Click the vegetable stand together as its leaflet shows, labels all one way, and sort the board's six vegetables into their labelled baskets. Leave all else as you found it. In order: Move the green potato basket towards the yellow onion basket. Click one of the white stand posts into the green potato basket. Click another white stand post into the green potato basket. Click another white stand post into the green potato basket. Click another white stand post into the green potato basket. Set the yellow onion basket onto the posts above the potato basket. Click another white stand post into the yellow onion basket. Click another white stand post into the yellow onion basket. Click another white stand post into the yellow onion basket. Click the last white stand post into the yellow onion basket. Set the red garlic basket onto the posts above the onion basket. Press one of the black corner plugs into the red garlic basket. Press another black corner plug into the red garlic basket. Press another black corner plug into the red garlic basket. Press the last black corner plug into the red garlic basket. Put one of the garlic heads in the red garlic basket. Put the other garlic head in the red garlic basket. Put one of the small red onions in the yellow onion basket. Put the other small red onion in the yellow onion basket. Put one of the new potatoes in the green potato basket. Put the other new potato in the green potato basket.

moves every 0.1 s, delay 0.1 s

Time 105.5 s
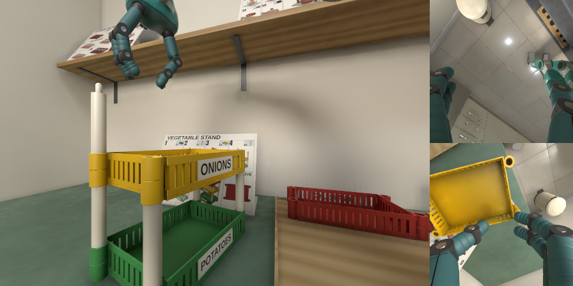C500 R476472315492600497433492426035t500474645i512526647m488526647e551438301 L367495199500600500592500540126t500575645i512426647m488426647e396454131 E476500

R564510506501501494500
R564510506501500495500
R564509505
R562509505500500498500
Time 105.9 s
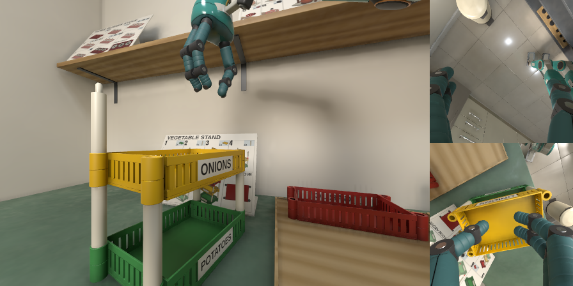C500 R504476318497600499432498427035t500474645i512526647m488526647e576441301 L367495198500600500592500540126t500575645i512426647m488426647e396454131 E476500

R557508505500500498500e549506487
R546506504500500498500
R532504503
R516503502
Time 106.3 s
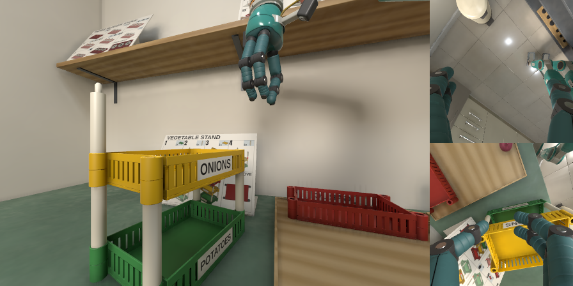C500 R525479320499600500432499427035t500474645i512526647m488526647e593443296 L367495198500600500592500540126t500575645i512426647m488426647e396454131 E476500

R505501501500500499500
hold
hold
B499499501
